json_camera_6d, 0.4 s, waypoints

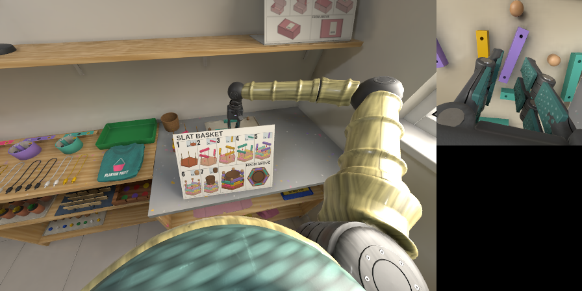R 88 -97 858, 0 69 72, -100 0 0, 27. Base. Head -20 47. Camera 651, 0 -68 -73
{"arm": {"position": [0.088, -0.097, 0.858], "rotation": [-0.002, 0.723, -0.691, -1.000, -0.001, 0.003], "gripper": 0.027}, "base": [0.000, 0.000, 0.000], "head": [-0.350, 0.820]}

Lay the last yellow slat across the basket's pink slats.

{"arm": {"position": [0.132, -0.100, 0.881], "rotation": [0.247, 0.703, -0.667, -0.969, 0.187, -0.162], "gripper": 0.027}, "base": [0.000, 0.000, 0.000], "head": [-0.349, 0.820]}
